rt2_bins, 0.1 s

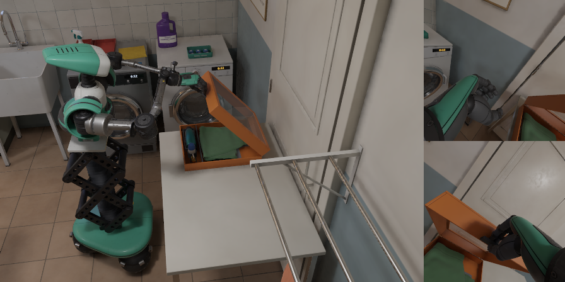R 600 28 388, 56 2 -83, 83 3 56, 3, tips 15 36 124, 21 55 125, 4 55 126, -12 55 122, -27 51 108. L 598 365 230, 68 -54 -49, -62 -79 1, 31, tips 15 -24 124, 21 -70 126, 4 -70 126, -12 -70 121, -27 -72 109. Base. Camera 479 -1726 1418, 7 78 -62, 99 -10 -1

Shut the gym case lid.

0 124 127 124 127 124 127 255 128 128 128 128 128 128 128 128 128 128 128 128 128 128 128 128 128 128 128 128 128 173 128 128 128 128 128 128 128 128 128 128 128 128 128 128 128 128 128 128
